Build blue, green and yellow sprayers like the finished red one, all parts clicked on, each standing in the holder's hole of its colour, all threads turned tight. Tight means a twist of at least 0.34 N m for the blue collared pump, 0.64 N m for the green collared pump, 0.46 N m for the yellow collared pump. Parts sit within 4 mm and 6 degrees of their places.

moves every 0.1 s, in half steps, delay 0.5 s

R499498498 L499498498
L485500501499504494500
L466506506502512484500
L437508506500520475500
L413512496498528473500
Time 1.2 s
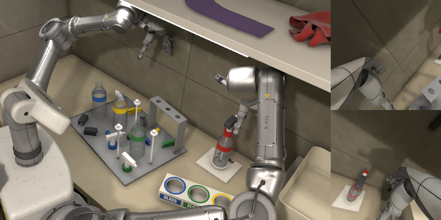C539 R583672449500600500582500557104t509490633i525612635m507613635r489613631e563660356 L508667536500600500418500443104t509510633i525388635m506387635r489387631e413662545

L403512477497532477500
L407512460495532485500
L416514448495530495500
L424518439493528504500
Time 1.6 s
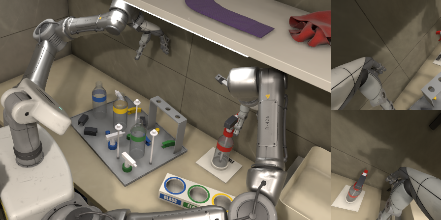C539 R583672449500600500582500557104t509490633i525612635m507613635r489613631e563660356 L504668537507600500415506448104t509510633i525388635m507387635r489387631e407664546

L435522436491522514500
L445528434488516524500
L463530446489510528500
L480524463492502527500
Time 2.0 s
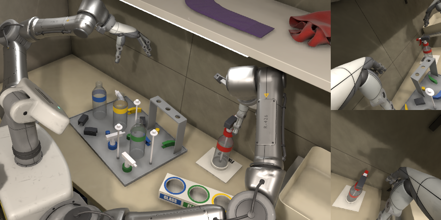C539 R583672449500600500582500557104t509490633i525612635m507613635r489613631e563660356 L485671531521598495407519468104t509510633i525388635m506387635r489387631e375665541

L493514478496500518500
L496506489498500508500
hold
hold
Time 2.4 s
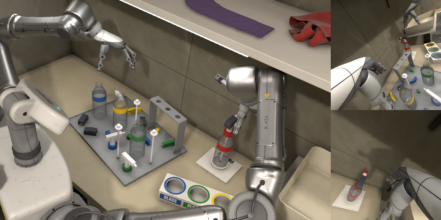C539 R583672449500600500582500557104t509490633i525612635m507613635r489613631e563660357 L472676518509599487402506480104t509510633i525388635m506387635r489387631e360659532

hold
hold
hold
L499496496
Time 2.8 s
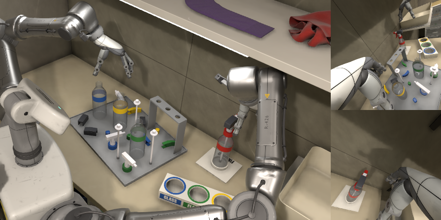C539 R583672449500600500582500557104t509490633i525612635m507613635r489613631e563660357 L470679515499599485402496481104t509510633i525388635m506387635r489387631e365661536

hold
hold
hold
R497502495502500500500
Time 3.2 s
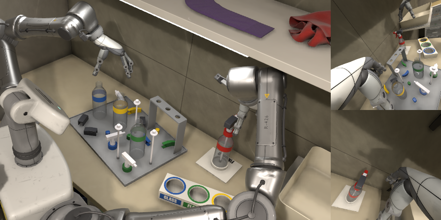C539 R583672449500600500582500557104t509490633i525612635m507613635r489613631e563660357 L470679515499599485402495481104t509510633i525388635m506387635r489387631e365661536

R489510487506502508500e502506482
R473526473514506518500e501510453
R451542456522510530500e498516421
R428558438525516543500e491520395
R406564427526522557500e481518379
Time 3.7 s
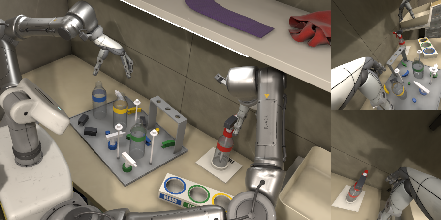C539 R583672449500600500582500557104t509490633i525612635m507613635r489613631e563660357 L470679514499599485402496481104t509510633i525388635m506387635r489387631e365661536

R389566419523528569500e470520372
R383558420518534574500e461516378
R390544427512536573500e457510394 Le504498501
R405528441507532565500e458506414
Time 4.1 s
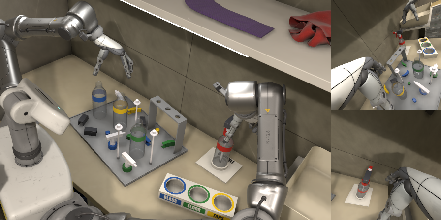C539 R575679444485598512585506553104t509490633i525612635m507613635r489613631e563662346 L470679514499599484402496481104t509510633i525388635m506387635r489387631e365661536

R432516458503524548500e468502443
R464508477500514529500
R487502493499504512500
R496500499
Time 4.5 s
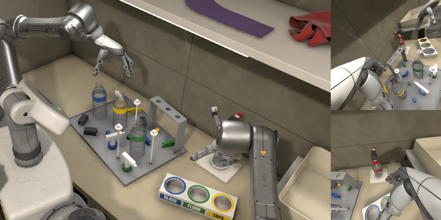C539 R550691429448578534584540537104t509490633i525612635m507613635r489613631e557665320 L470679514499599484402496481104t509510633i525388635m506387635r489387631e365661536

hold
hold
hold
hold
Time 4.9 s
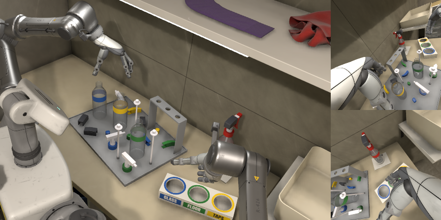C539 R538694422434560545574562526104t509490633i525612635m507613635r489613631e549665307 L470679514499599485402496481104t509510633i525388635m506387635r489387631e365661536

R499498498
R497498497
hold
hold
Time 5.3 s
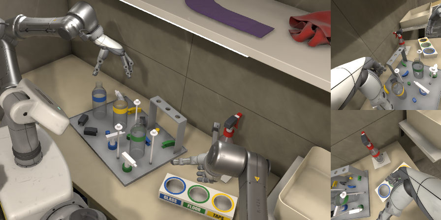C539 R538694422433560545573562527104t509490633i525612635m507613635r489613631e549666307 L470679514498599485402495481104t509510633i525388635m506387635r489387631e365661536

hold
B498499501
B489496504
B475491509
B460487515
B451483519
R496496493 B446481520
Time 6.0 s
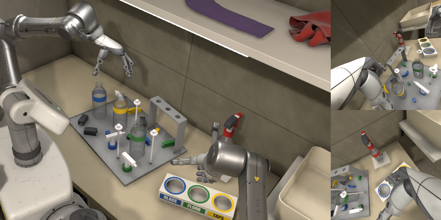C539 R538694422433560545573562527104t509490633i525612635m507613635r489613631e549666306 L470679514499599485402496481104t509510633i525388635m506387635r489387631e365661536

B446481520
B451483519
B461486515
B474491510
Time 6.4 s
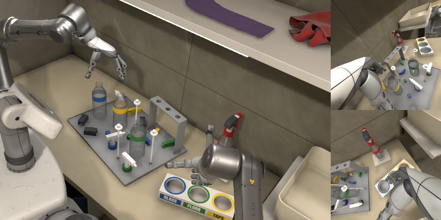C539 R531694417432560543573563528104t509490633i525612635m507613635r489613631e545665301 L461679508499599484403495478104t509510633i525388635m506387635r489387631e355661526

hold
hold
hold
R498496500 L498496500 B499500500
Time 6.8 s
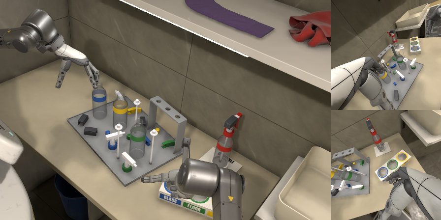C539 R516694403430560539571562533104t509490633i525612635m507613635r489613631e537666290 L440679490500599485404496473104t509510633i525388635m506387635r489387631e334661503

R494484492e500490500 L494484492e500488500
R494472492e502476500 L494472492e500476500
R499464498e501464502 L499464498e501466502
R501458502e503460505 L501458502e505462505
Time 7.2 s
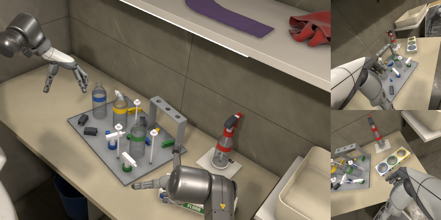C539 R512694400429560538570562534104t509490633i525612635m507613635r489613631e535666287 L435679485500599485404496471104t509510633i525388635m506387635r489387631e328661496

R500448500e503456505 L500448500e507458506
R499444498e501454504 L497444497e507456506
R497450497e501454502 L497448497e505458503
R499456498e501458502 L499456498e503460503
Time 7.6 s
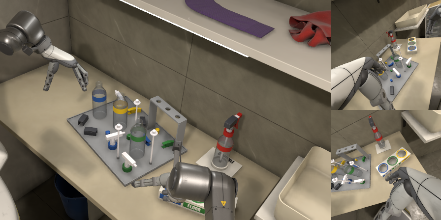C539 R511691399429560538571562534104t509490633i525612635m507613635r489613631e534663286 L434676484500599485404496471104t509510633i525388635m506387635r489387631e328658495

R500458500e501460502 L498458500e503460503
R500456500e501460502 L498456500e503460503
R498458500e501460502 L499458498e503460503
R497458497e501460502 L499458498e503460503
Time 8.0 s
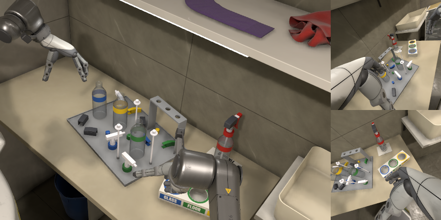C539 R511681400429560537570562534104t509490633i525612635m507613635r489613631e534654286 L434666485500599485404496471104t509510633i525388635m506387635r489387631e328649496

R499456498e501460502 L499456498e503460503
R499460498e501462502 L499460498e503462503
R499458498e501462502 L499458498e503462503
R499458498e501462502 L498458500e503462503
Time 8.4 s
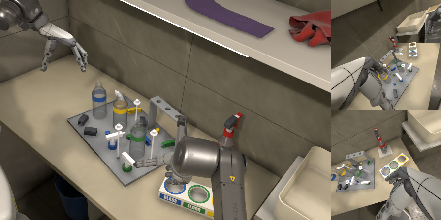C539 R511671400429560538570562534104t509490633i525612635m507613635r489613631e534644287 L434657485500599485404495471104t509510633i525388635m506387635r489387631e329640496

R498458500e501460502 L498458500e503462503
R498462500e501462502 L499462498e501464502
R499462498e503464503 L499462498e503466503
R499464498e501464502 L499464498e501462502
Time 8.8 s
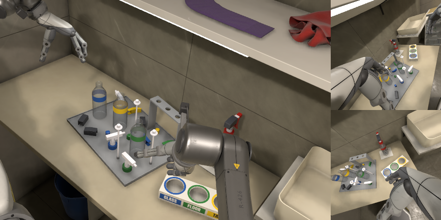C539 R511663400429560538570562534104t509490633i525612635m507613635r489613631e534636286 L434648485500599485404495471104t509510633i525388635m506387635r489387631e329632496

R499472498e502464500 L499472498e496462499
R499482498e502476500 L497482497e498474500
hold
hold
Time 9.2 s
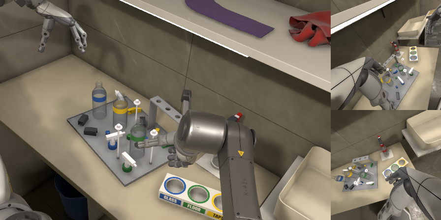C539 R511654400429560538570562534104t509490633i525612635m507613635r489613631e534627286 L434640485500599485404496471104t509510633i525388635m506387635r489387631e329623496

R498498500
hold
hold
hold
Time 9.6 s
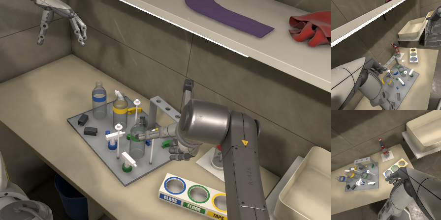C539 R511649400429560538570562534104t509490633i525612635m507613635r489613631e534620286 L434634485500599484404496471104t509510633i525388635m506387635r489387631e328615495

Rr500493501
Rr499465497
Ri501500500r500435471
Rr500442448
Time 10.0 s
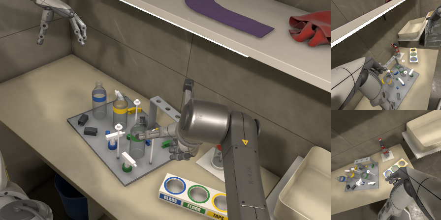C539 R511649400429560538570562534104t509490633i525612635m507613635r489613631e534620286 L434634485500599485404496471104t509510633i525388635m506387635r489387631e328616495

Rr503469446
Rr501493467
hold
Rr500500497
R499500506499496494500t501505501i500496501m500497500
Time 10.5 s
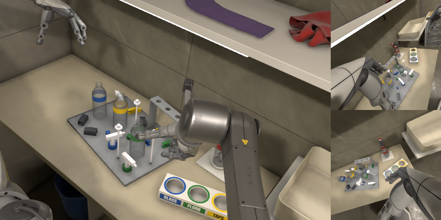C539 R511649400429560538570562534104t509490633i525612635m507613635r486560617e534620286 L434634485500599485404496471104t509510633i525388635m506387635r489387631e328616495

R497504520500490484500t501508501i500493501m500493500
R494510542500482473500t502511500i500490500m500490500
R494520569500476465500t502511500i500490500m500489500
R493526585499474461500t502510500i500491499m500489500
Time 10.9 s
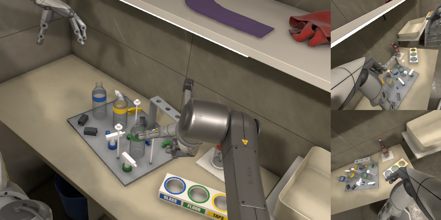C539 R511649400429560538570562534104t509490633i526612635m507613635r489543572e534620286 L434634485500599485404496471104t509510633i525388635m506387635r489387631e328616495

R491532592499476459500t502509500i500491500m500489500
R491534592501478461500t502510500i500490500m500489500
R491534590500478463500t502510500i500489500m500489500
R494538589500478463500t502510500i500489500m500489500e506496608
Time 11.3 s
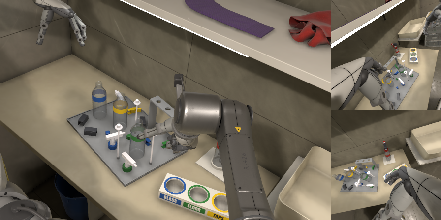C539 R511651406435569531575552541087t510500634i526603636m506604635r489544572e537620293 L434634485500599485404496471104t509510633i525388635m506387635r489387631e328616495

R494540587500478463500t502510500i500489500m500489500e498494604
R493544585500478463500t501509500i500489500m500489500
R493546585502478466500t501507500i500495500m500495500
R493550583502478466500t500502500i500496500m500496500
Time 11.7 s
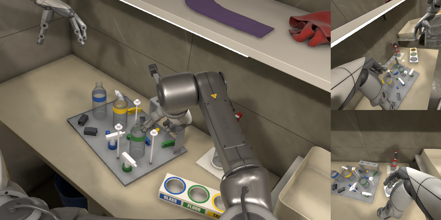C539 R511659425452585519578531554063t512512634i526591636m506590635r489544572e544620316 L434634485500599485404495471104t509510633i525388635m506387635r489387631e328616495

R495556577502478466500t500502500
R494560569502480466500t500505499i499495499m500495499r500500499
R497564557501480467500t500499500i500499500m501500500
R496560542502484474500t500500501i500501500
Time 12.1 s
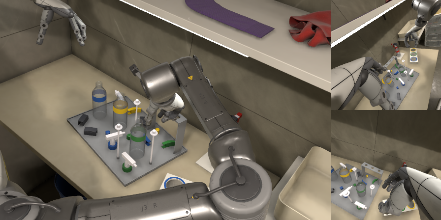C539 R511668444473595512573512567037t514524634i526577636m506577635r489544572e544620339 L434634485500599485404495471104t509510633i525388635m506387635r489387631e328616495

R499546522502490482500
R501528506501494488500t500501500m500501500
R500512498
hold
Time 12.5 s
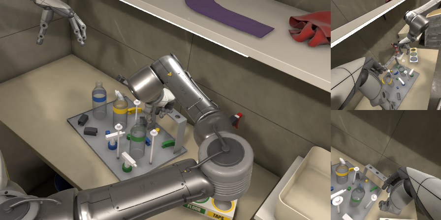C539 R510680460495599509562496578029t515528634i525573635m506573635r489544571e541622357 L434634485500599485404495471104t509510633i525388635m506387635r489387631e328616495

hold
hold
hold
hold
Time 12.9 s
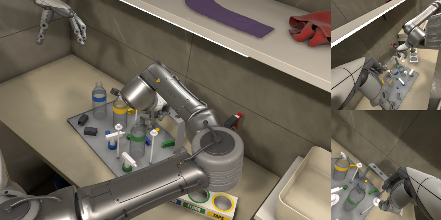C539 R511689465506599509555489583032t515527634i525575635m507575635r489544571e539626365 L434634485500599485404496471104t509510633i525388635m506387635r489387631e328616495

R501498494
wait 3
R501514496
R501530496501502502500
R503538497501504502500
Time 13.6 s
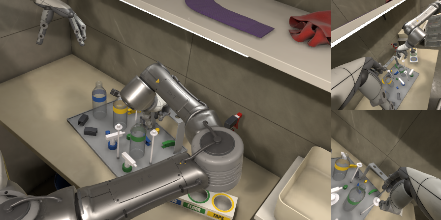C539 R511689465506599509555489582032t515527634i526575635m507575635r489544571e539626365 L434634485500599484404496471104t509510633i525388635m506387635r489387631e328616495

R502534499
R500528498
R499522498
R499512498
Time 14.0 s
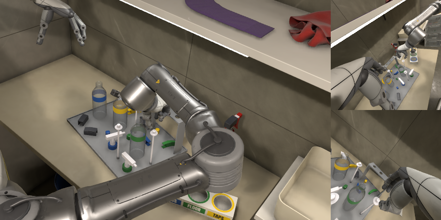C539 R511690464506599509555489582032t515527634i526575635m507575635r489544571e539627365 L434634485500599484404496471104t509510633i525388635m506387635r489387631e328616495

hold
hold
Rt500501500i500498500m500498500
Rt501504500i500495500m500495500
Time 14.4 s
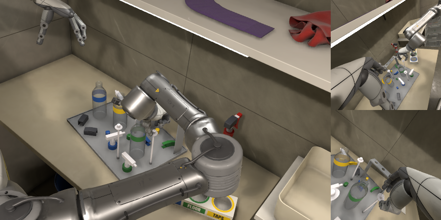C539 R511698465505599509557489581032t515527634i525575635m507575635r489544571e540631366 L434634485500599484404496471104t509510633i525388635m506387635r489387631e328616495

Ri500495500
Rt501504500i500495500m500495500
Rt501503500i500495500m500495500
Rt500503500i500495500m500495500
Rt500503500i500495500m500495500
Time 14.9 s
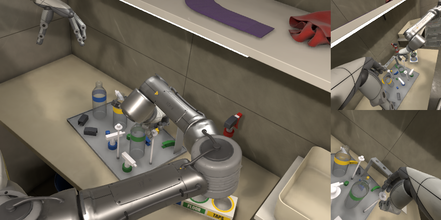C539 R511700465506599510557489581031t515527634i525575635m507575635r489544571e540632366 L434634485500599484404496471104t509510633i525388635m506387635r489387631e328616495

Rt501503500i500495500m500495500
Rt501504500i500494500m500495500
Ri500494500m500495500
Rt501504500i500494500m500495500
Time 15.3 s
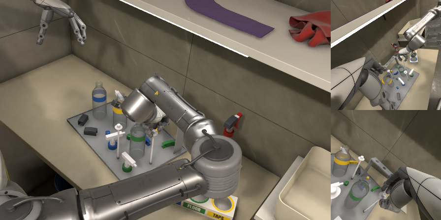C539 R511700465506599510557489581020t516532634i526568636m507568635r489544571e540632366 L434634485500599484404496471104t509510633i525388635m506387635r489387631e328616495

Rt501504500i500494499m500495500
Rt500502499i499498499m500499499
Rt501507498i499497498m499497498r500500499
Rt501513496i498495498m499495497r500500497
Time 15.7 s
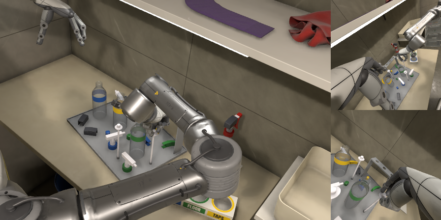C539 R511700465506599510557489581010t516535634i526562636m507562635r489544571e540632366 L434634485500599484404496471104t509510633i525388635m506387635r489387631e328616495

Rt501514495i498493497m499494497
Rt501513496i498492497m500494497r500500497
Rt501513496i498491497r500500497
Rt501512496r500500497
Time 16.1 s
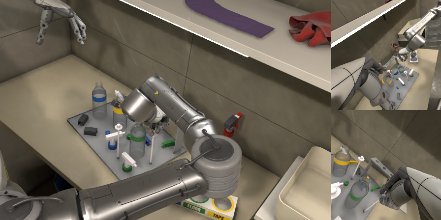C539 R511700465506599510557489581005t516537635i526557636m507558636r489544571e540632366 L434634485500599484404496471104t509510633i525388635m506387635r489387631e328616495

Rt501512496r500500497
Rt500513496r500501497
R500496498t500513496r500501497
R500476498t500513496r500501497
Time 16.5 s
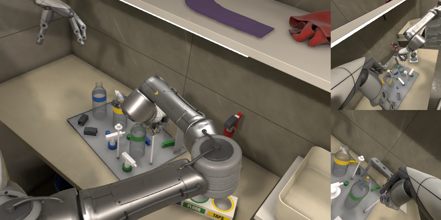C539 R511700465506599510557489581002t517539634i526558636m506557635r489544568e540632366 L434634485500599484404496471104t509510633i525388635m506387635r489387631e328616495

R500452498t500513496r500501498
R499430496t500513496
R497416495t500513496r500502499
R495404497503500497500t500513496
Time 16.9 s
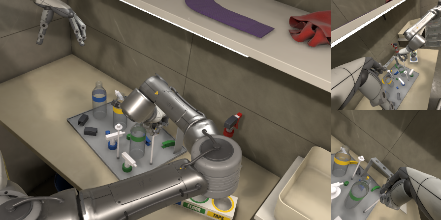C539 R511700465506599510557489581002t517539634i526557636m507557635r489544564e540632366 L434634485500599484404496471104t509510633i525388635m506387635r489387631e328616495

R488396497505500495500t500513496m499495498
R478394499508500494500t500513496
R469396499510500494500t500513496
R459400499512500493500t500513496
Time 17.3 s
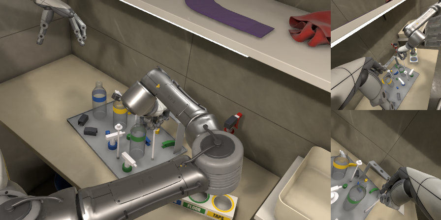C539 R512691465506599510557489581002t517539634i526558636m507557635r489545561e539627365 L434634485500599484404496471104t509510633i525388635m506387635r489387631e328616495

R451406501513500489500t500512496
R440426501515500487500t500512495
R438448502517500488500t500512495
R447488500515498489500t500512495
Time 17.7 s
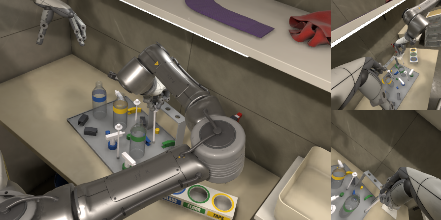C539 R509670465509599513557484581002t517539634i526558636m506557635r489547560e537616363 L434634485500599484404496471104t509510633i525388635m506387635r489387631e328616495

R461520499512498491500t499513496m500496498
R478538497508500494500t499513496
R493536496505500497500t499513496
R497522497t499513496 L501498496
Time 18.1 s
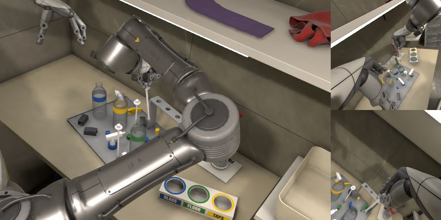C539 R499651466516596523555472579002t517539634i526558636m506557635r489547560e532604366 L434634485500599484404495471104t509510633i525388635m506387635r489387631e328616495

Rt499513496
Rt499513496
Rt499513496
Rt499513496
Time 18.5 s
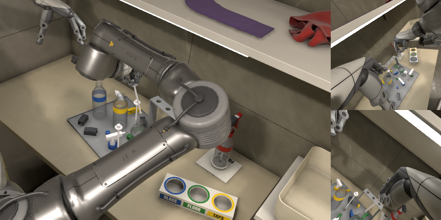C539 R491653467522592531552462576002t517539634i526557636m506557635r489547560e528603371 L434634485500599484404496471104t509510633i525388635m506387635r489387631e328616495

Rt499513496
R501500496t499513495i498491496
R499506494501500502500t499513495
R498512491503500505500t498513496m500497499
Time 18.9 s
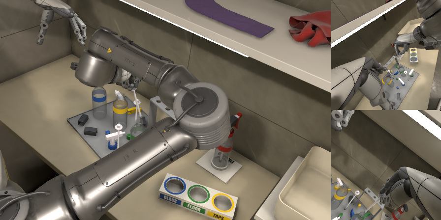C539 R491656467523592532552461576002t517539634i526557636m506557635r489547560e529604372 L434634485500599484404496471104t509510633i525388635m506387635r489387631e328616495

R500522492t498513496
R501532496t498513496
R500542500t498513496m500496498
R505550505t498512496
R512560511495502503500t498512496
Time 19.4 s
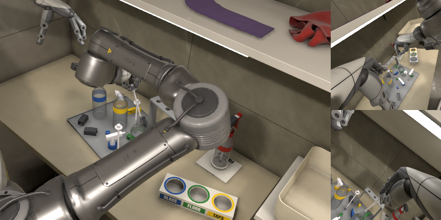C539 R490656467522592532552461576001t517539634i526557635m506557635r489547560e529605372 L434634485500599484404496471104t509510633i525388635m506387635r489387631e328616495

R518566519492500506500t498513495
R525568526485500511500t498513495
R530568532480500516500t498513495
R526568529477500519500t498512496
